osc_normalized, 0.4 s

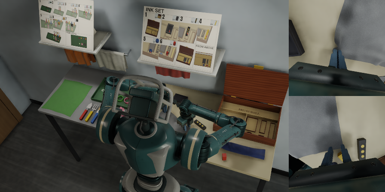R 375 -59 34, -1 0 -100, 89 -45 -1, 26. L 470 123 16, 0 0 -100, -92 40 0, 3. Base. Camera -568 -419 1512, 56 36 -75, 39 -91 -15

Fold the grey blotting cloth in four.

[0.028, -0.005, -0.017, -0.001, 0.001, -0.011, 0.53, 0.000, 0.000, 0.000, 0.000, 0.000, 0.000, 0.92, 0.000, 0.000, 0.000]
